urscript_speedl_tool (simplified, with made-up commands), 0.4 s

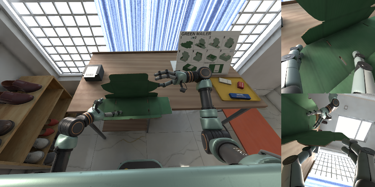R 84 387 384, -99 9 -9, -7 -96 -26, 69, tips 0 -43 146, 12 44 147, -12 44 147. L -184 542 323, 40 56 73, 86 6 -51, 126, tips 0 75 146, 12 -74 147, -12 -75 146. Base. Head -2 52. Camera 1341, 0 79 62, 100 0 0

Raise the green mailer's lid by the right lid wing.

right: speedl(in_tool([-0.166, -0.122, 0.003, 0.13, -0.08, -0.36]), a=5)
right: rq_move(108)
right: set_thumb([0.000, -0.004, 0.000])
right: set_index([0.000, 0.000, 0.000])
right: set_middle([0.000, 0.000, 0.000])
left: speedl(in_tool([0.000, -0.001, 0.001, 0.00, 0.00, 0.00]), a=5)
left: rq_move(17)
left: set_thumb([0.000, 0.000, 0.000])
left: set_index([0.000, 0.000, 0.000])
left: set_middle([0.000, 0.000, 0.000])
set_base([0.000, 0.000, 0.000])
set_head([0.00, 0.00])
